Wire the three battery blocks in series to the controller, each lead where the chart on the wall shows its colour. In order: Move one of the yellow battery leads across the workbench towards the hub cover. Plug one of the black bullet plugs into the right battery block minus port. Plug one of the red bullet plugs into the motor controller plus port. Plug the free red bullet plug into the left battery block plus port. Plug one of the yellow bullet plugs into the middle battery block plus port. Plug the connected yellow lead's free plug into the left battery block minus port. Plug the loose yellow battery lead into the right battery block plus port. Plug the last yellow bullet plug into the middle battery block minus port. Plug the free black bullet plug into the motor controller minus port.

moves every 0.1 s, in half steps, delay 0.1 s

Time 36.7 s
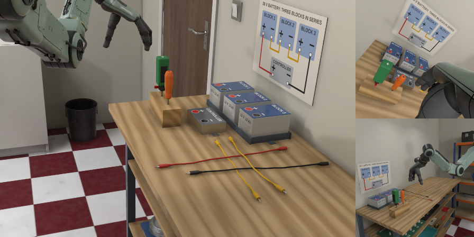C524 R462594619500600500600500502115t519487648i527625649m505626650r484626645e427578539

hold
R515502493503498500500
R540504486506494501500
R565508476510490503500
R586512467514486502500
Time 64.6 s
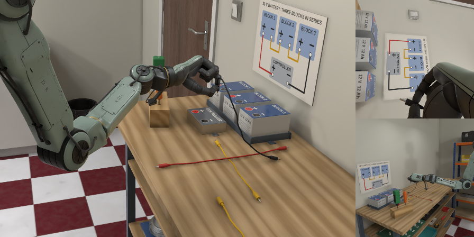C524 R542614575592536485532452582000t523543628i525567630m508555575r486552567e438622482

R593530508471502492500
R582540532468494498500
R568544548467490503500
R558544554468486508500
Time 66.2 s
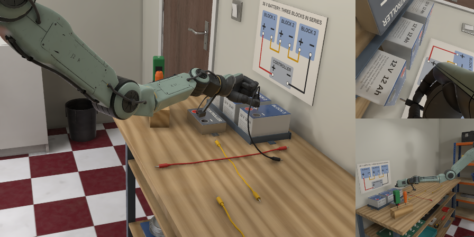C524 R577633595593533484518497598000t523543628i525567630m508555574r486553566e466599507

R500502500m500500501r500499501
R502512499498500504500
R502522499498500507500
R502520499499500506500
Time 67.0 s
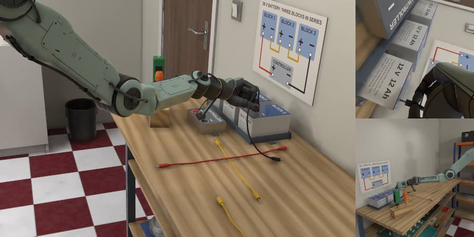C524 R577637595592536484518498598000t523543628i525567630m508555575r486552567e467597508

Rt502513493i502487491
R502508499t503515492i503485490
R500510497t503517491i501482488
Rt505519489i500481486
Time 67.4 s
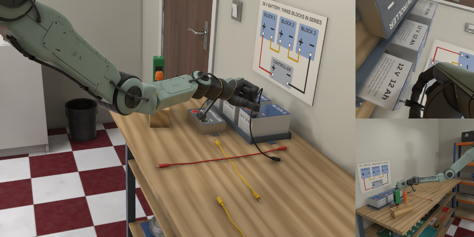C524 R578638595592536484518498598000t522543628i527567630m508555576r486552567e468596509

Rt505520488i504480486
Rt505520489
R501502502502500499500
R500502500503500495500
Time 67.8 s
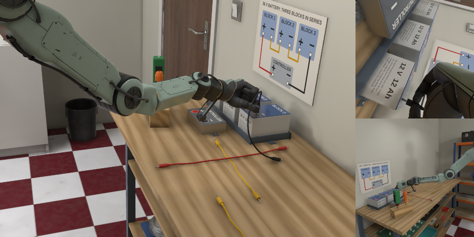C524 R578638594592536484518498598000t522543628i525566630m508555576r486552567e468597508

R497504500505500491500
R497510500
R497516500
R499520498
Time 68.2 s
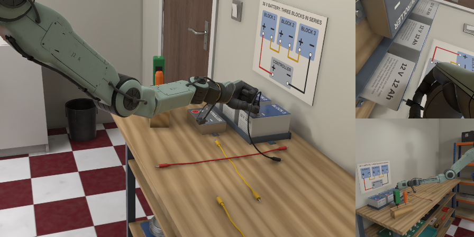C524 R577639594593532485518495598000t522543628i525566630m508555576r486552567e467597508

R499522498
R499526498
R498530497
R499528496
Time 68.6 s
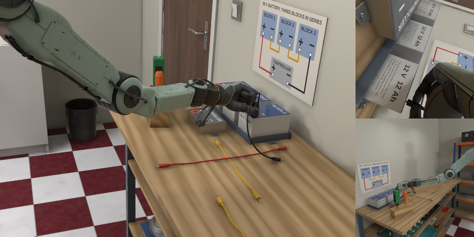C524 R577641594594532485517495598000t521543628i525566630m508555576r486552567e468596509

R500524497t504520488i504481487
R500518497
R500510497
R502502499
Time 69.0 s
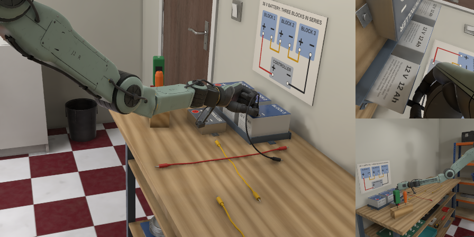C524 R577641594593532485517494598000t520543628i525566630m508555576r486552567e468596509

R502496499
hold
Rt504519489i504482488
Rt503515492i503485491m500500499
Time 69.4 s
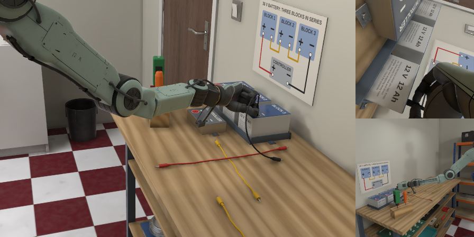C524 R577641594593533485517495598000t521543628i525566630m508555576r486552567e467597508

Rt502511494i502489493r500501499
Rt501507497i501493496
R500500500t500503499i500497499r500499500
R500502500t499500500i500499500m500500501r500499501
Rt500499500i500501500
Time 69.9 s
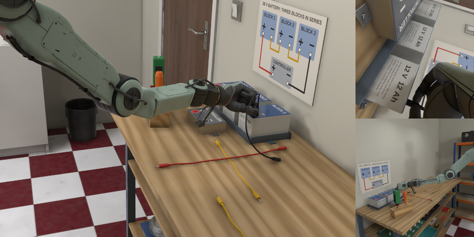C524 R577641594593532485517495598000t521543628i525567630m508555575r486552566e467597508

hold
R502500499t501499500i500501500
R502498499t501497500i500503500
R497496500t501493500i499509499m500499504r500499503
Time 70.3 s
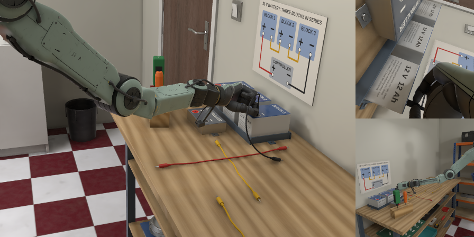C524 R577641594593532485518495598001t521541628i525568630m508555576r486552567e467597508

R491494502t500489501i498513499m500498508r500499506
R477490503t500494501i498509500m500498509r500499506
R464486506t500499501i499503501m500499508r500499507
R455484505m500500506r500499506
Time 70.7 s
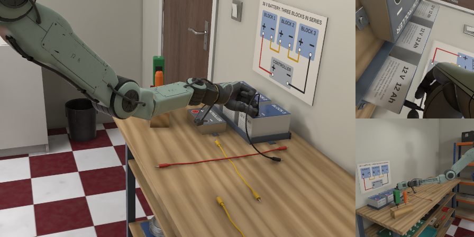C524 R575640595593533485518495598015t522532629i523580630m508552583r486550573e465599507

R456482502i500499500r500498505
R459492497500502510500
R464502487499504518500
R465512482498502527500
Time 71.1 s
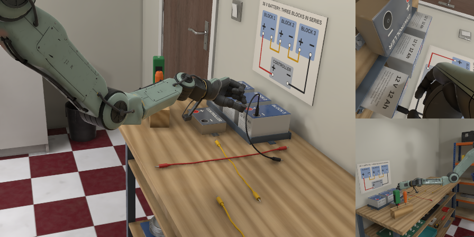C524 R565637595592536485518495598014t522533629i523579630m508552589r487548579e459605504

R463520479498500532500
R462520474497500535500
R462518469496498537500
R463518466497496538500
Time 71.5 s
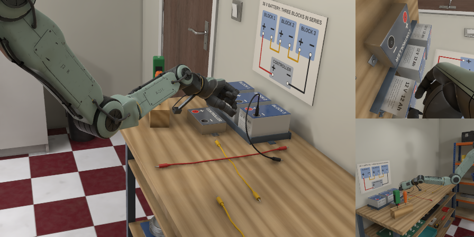C524 R556641590582555484519502598013t522533629i523579630m508552589r487548579e456609500

R463518466497496538500
R464516467497494538500
R466516466497494538500
R467514465497494538500
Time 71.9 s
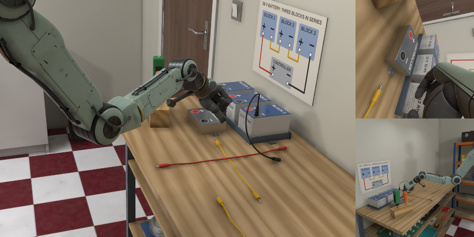C524 R547646583564575485512509599013t522533629i523579630m508552589r487548579e457611495

R469512464497492538500
R469512464498492540500
R469514461498492540500
R469512461497492538500
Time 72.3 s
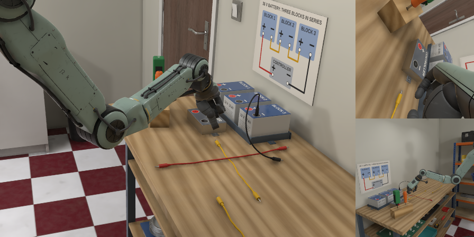C524 R538650576542590487502513599013t522533629i523579630m508552589r487548579e460611492

R470512462495492539500
R470514462495492539500
R469514461497492538500
R469514461497490538500
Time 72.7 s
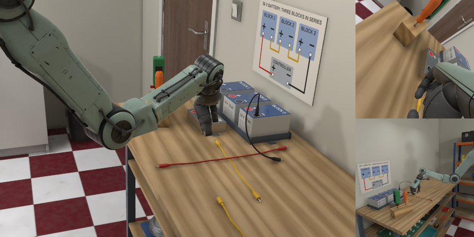C524 R529653567516598487491514599013t522533629i523579630m508552589r487548579e465610490

R470514462498490540500
R469514461498492540500
R467514462497492538500
R467514462497490538500
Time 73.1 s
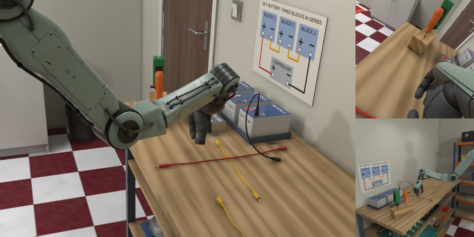C524 R520656559489599487479511597013t522533629i523579630m508552589r487548579e470608487

R469514461497490538500
R471514464499492534500
R474512470500494528500
R482506481498496520500
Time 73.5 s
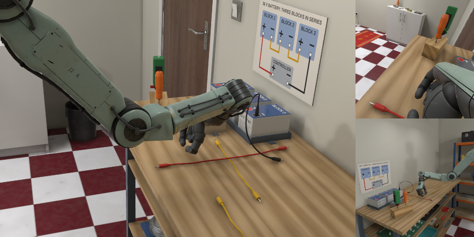C524 R512659551465592484470505595013t522533629i523579630m508552589r487548579e474606486

hold
hold
R476514489
R450528478499500498500
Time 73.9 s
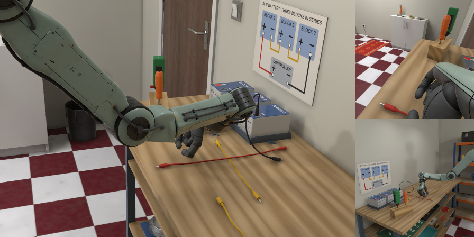C524 R510659548457589482467503594013t522533629i523579630m508552589r487548579e476605485

R440540476
R448542480
R467540488
R489532496
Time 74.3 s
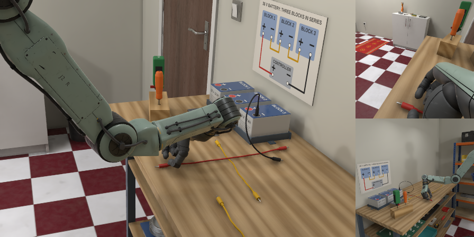C524 R498667544458589482468504595013t522533629i523579630m508552589r487548579e465614480

R497518500
R500510500
hold
Ri499501502
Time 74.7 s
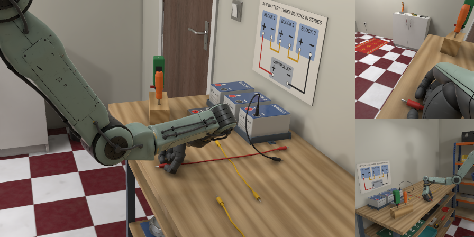C524 R497670543458589482467503594013t523533629i523579629m508552589r487548579e464614479

Ri499500502
R499510498t499504500i500497501
Rt499505500i500496501
hold
Ri500496501
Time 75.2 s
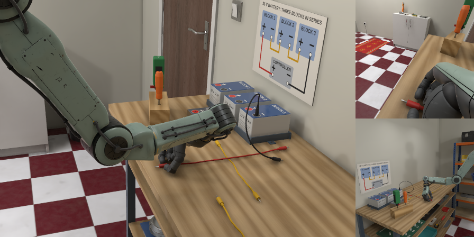C524 R497670543458589483467503594009t522536628i524577629m508552589r487548579e464615479

Ri500496501
Rt500501500
Rt500502500i501496501
Ri500496501
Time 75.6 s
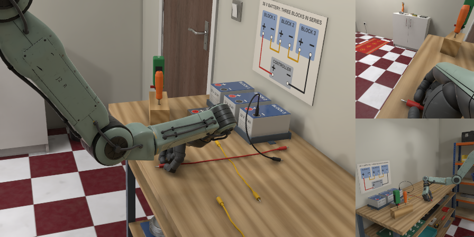C524 R497670543458589483467503594005t523539628i524572630m508552589r487548579e464615479

Rt499503500
Rt499503501i500497501
Rt499503501i500496501
Rt500502499i500498499
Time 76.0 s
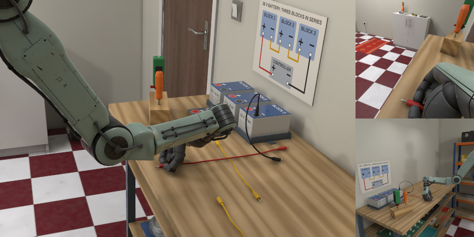C524 R497670543458589482467503594000t523541628i525569630m508552589r487548579e464615479

Rt501510495i502491495m500500497r500501497
Rt502518490i503484490m500500496r500500496
Rt503520489i504482489
Rt502521489i503481489m500500496r500500497
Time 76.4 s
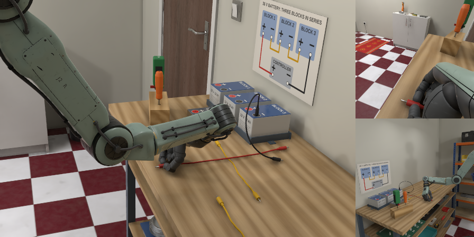C524 R497670543458589482467504594000t523543627i526567629m508552586r487549577e464615479

Rm500500496r500500497
Rm500500496r500500497
Ri504481488m500500496r500501497
Rm500500496r500501497
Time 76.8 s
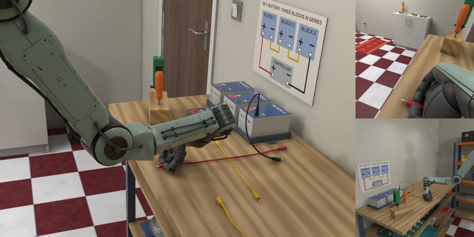C524 R497670543458589482467503594000t523543628i525567629m508553582r487548573e464615479

R500506500
R501494502m500501497r500501497
R503478508
R510452525t502518489i504482488m500501498r500501498
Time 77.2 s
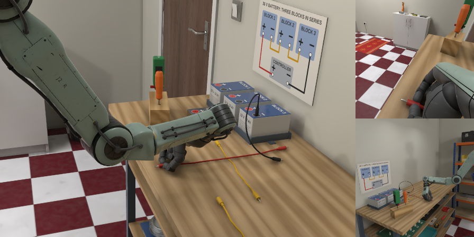C524 R497670543458589482467504594000t523544628i525567630m508553577r487550570e464615479

R515434544t501514492i503485491m500501498r500501498
R520432561500500503500t501510495i502489494m500501498r500501498
R525436574t501508496i502491495r500502499
R527436583507500499500
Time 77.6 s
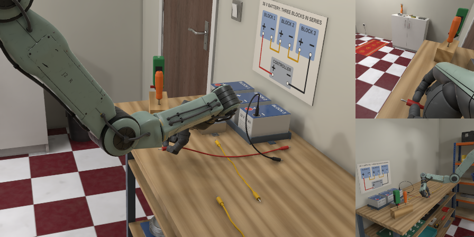C524 R500657552457589482467504594000t523543628i525567630m508554575r486551567e469610485

R523434581515498493500t501509495i502490494m500500501
R513430571522496485500t501512494i501488493r500500501
R505426565527494479500t501514493i502486492
R497426551530494476500t502516491i504484490
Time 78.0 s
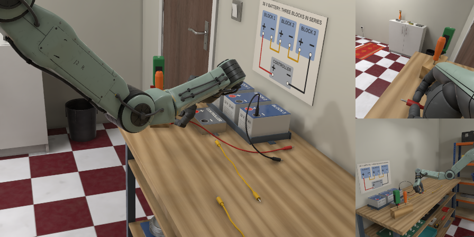C524 R505643570462592490465496594000t523543628i525567630m508555575r486553567e475601495

R493426539530494476500t502518490i504482488
R483428526528494478500t503520489i505480487
R478430517528494478500
R472432507529494479500t503521488i505479486
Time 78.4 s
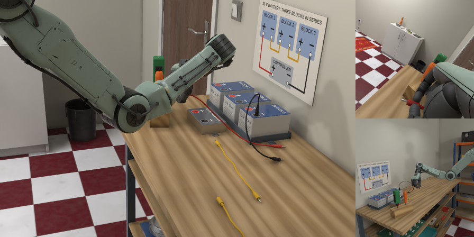C524 R504626581480597509459483590000t523544628i525567630m508555575r486552567e472603496

R467434500531496478500
R464438493528496478500
R462440487528496478500
R461444483528498478500
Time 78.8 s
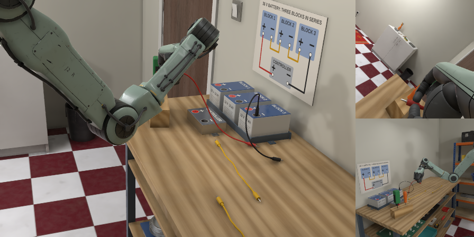C524 R498611582496595530452471583000t523543628i525567630m508555575r486552567e465609492

R460446478528498478500
R459446477527498476500
R459446477527498476500
R458446479527498476500
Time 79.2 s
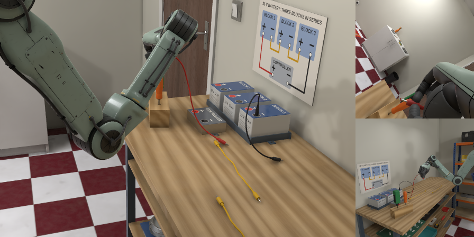C524 R489598578512585550445464575000t523543628i525567630m508555575r486552567e457616485

R459446484527500476500
R466446499526500475500
R478454517525500473500
R505484542525500473500t502520489i504480487
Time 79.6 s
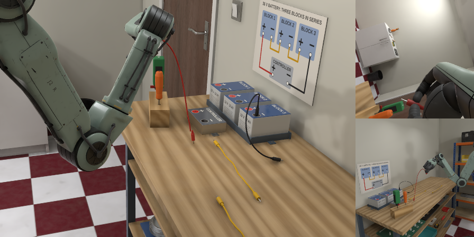C524 R481585576527569567437460567000t523543628i525567630m508555575r486552567e450620480

R530518560525498473500
R546540565522498473500t503521488i505479485
R554548565519500472500
R558556567511498479500
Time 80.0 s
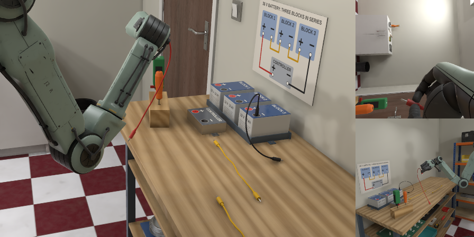C524 R487585588539550577429463560000t523544628i525567630m508555575r486552567e446621479

R559560568503498485500
R562560568499498486500
R560562567496496482500
R559562565495494481500
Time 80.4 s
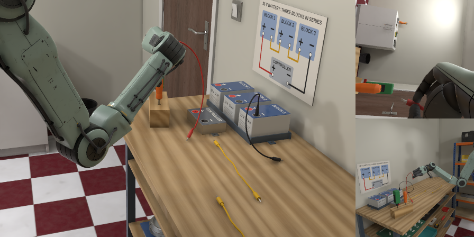C524 R499597604544540580423471557000t523544628i525567630m508555575r486552567e450618484

R561562564494496479500
R560560563494496479500
R556556561494494479500
R552550556494496482500
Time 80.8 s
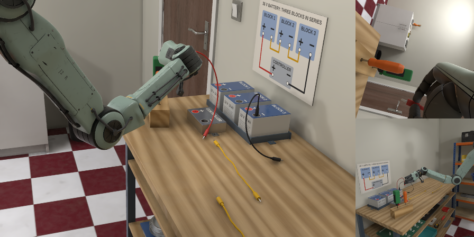C524 R512610618547536581417485554000t523544628i525567630m508555575r486552567e458611494

R548544551494498487500
R541536542497498490500
R530524532
R519516518
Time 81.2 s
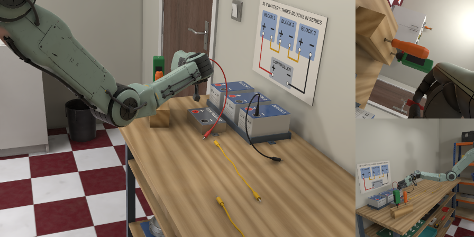C524 R523619630548533581415496552000t523544628i525567630m508555575r486552567e467601504

R508506507
Rt503520489i505480486
Rt503516492i504483489m500500499r500500499
R500500500t502512495i503487492r500500498
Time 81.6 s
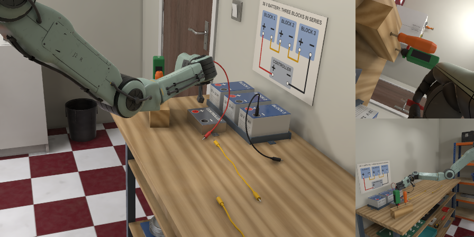C524 R525621633548533581415497552000t523544628i525567630m508555575r486552567e469597507

Rt501509496i502490494r500500499
hold
Rm500500501r500500501
hold
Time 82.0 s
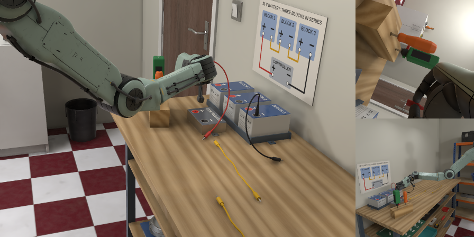C524 R525621633548533581415497552000t523543629i525567630m508555574r486552566e469597507

R499498498
R490490487
R480478475
R470468462
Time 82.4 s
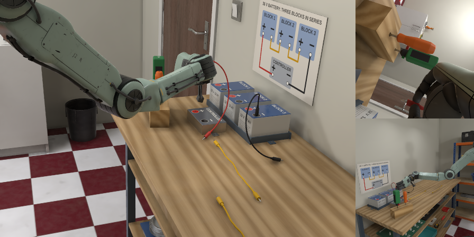C524 R525621632548533581415497552000t523543629i525567630m508555575r486552567e468598506

R462460456t502512494i503488492
R459456451500502500500t502515492i503485490
R455452446t502518491i502482488
R451448442500502500500t503521488i501480486
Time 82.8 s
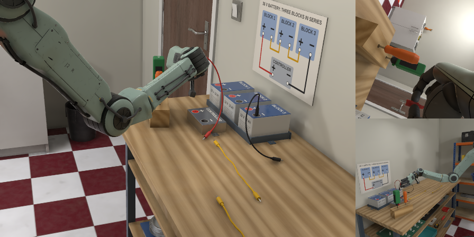C524 R517612622549533581415497553000t523543629i528566631m508555575r486552567e461608498

R449446438500504500500t504522487i503479485
R449446438500504500500
R449446438500504500500t504521488
R447444440
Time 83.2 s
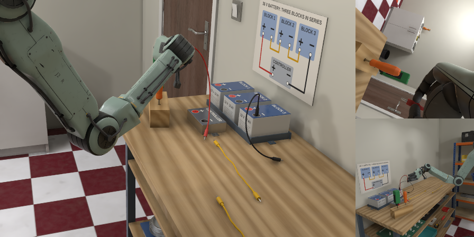C524 R506600608551533579417497555000t522544628i525566630m508555575r486552567e453615489

R447444440498502501500
R449444438498504501500
R449444438
R449446438500502500500
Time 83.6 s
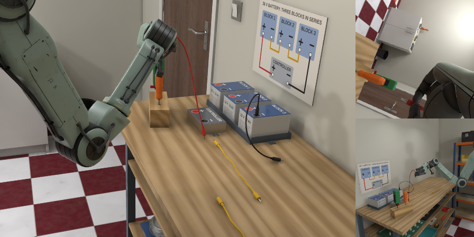C524 R495588594553534577418497557000t523544628i525566630m508555575r486552567e448619483

R450448440
R455452446500502500500
R466462460
R479476476
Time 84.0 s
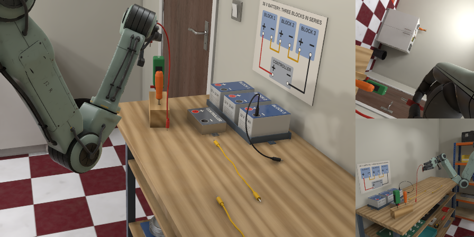C524 R484577581555534577419497559000t523544628i525566630m508555575r486552567e445621480

R491490489
Rt503519490i504482487
Rt502515492i503485490m500500499r500500499
Rt502510495i502489493
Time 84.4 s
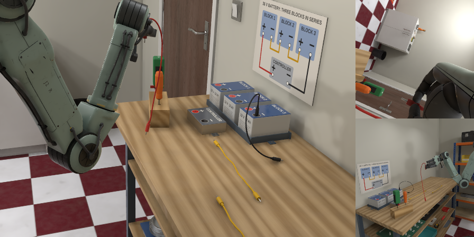C524 R481573577555534576419497559000t523544628i525566630m508555575r486552567e445621480

Rt502509496i502490494
Rr500500501
Ri502490494m500500501
hold
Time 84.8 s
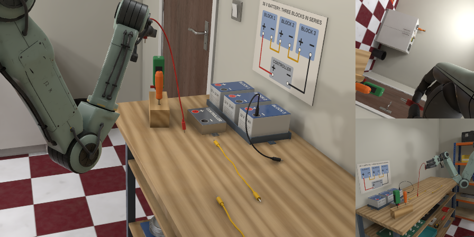C524 R481573577555534576419497559000t523543629i526566630m508555574r486552566e445621480

hold
hold
hold
hold
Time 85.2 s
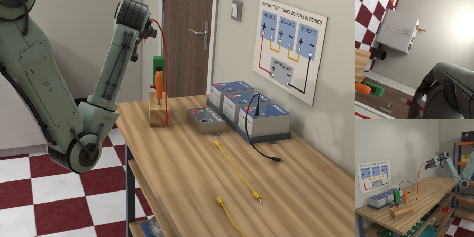C524 R481574578555534577419497559000t523543629i525566630m508555575r486552567e445621480

hold
hold
hold
hold
